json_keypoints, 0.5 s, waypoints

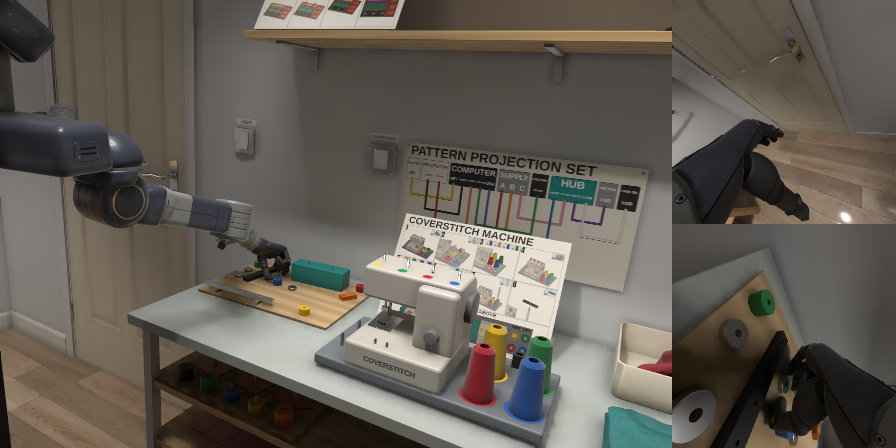R 685 -273 9, -14 -54 -83, 97 -26 0, 20, tips 16 23 106, 17 72 107, 6 44 74, -10 40 66, -22 39 60. L 488 271 251, 0 0 -100, -86 -50 0, 96, tips 15 12 123, 21 -106 124, 4 -106 125, -13 -107 122, -28 -104 102. Base. Camera -645 -904 579, 91 32 -25, 34 -94 6
{"right": {"points": [701.8, -208.8, 108.2, 665.3, -268.2, 8.5, 704.0, -278.7, 8.6], "thumb": [16.3, 22.7, 106.5], "index": [16.7, 71.8, 107.4], "middle": [5.9, 43.8, 74.1], "ring": [-10.4, 40.0, 65.6], "little": [-21.6, 39.0, 59.9]}, "left": {"points": [488.2, 271.5, 370.9, 438.2, 242.2, 251.0, 538.5, 300.5, 250.9], "thumb": [15.1, 12.0, 123.1], "index": [21.1, -105.7, 124.2], "middle": [4.0, -106.2, 125.3], "ring": [-12.6, -106.9, 121.5], "little": [-28.2, -104.4, 102.2]}, "base": [0.0, 0.0, 0.000]}

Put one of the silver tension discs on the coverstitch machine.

{"right": {"points": [701.0, -208.1, 106.6, 668.5, -268.5, 6.9, 699.0, -276.8, 7.0], "thumb": [17.1, 26.7, 105.1], "index": [17.8, 61.3, 106.4], "middle": [5.9, 43.7, 72.0], "ring": [-10.4, 40.0, 64.1], "little": [-20.6, 39.0, 57.9]}, "left": {"points": [488.4, 271.3, 370.8, 438.4, 242.2, 250.7, 538.7, 300.5, 250.9]}}
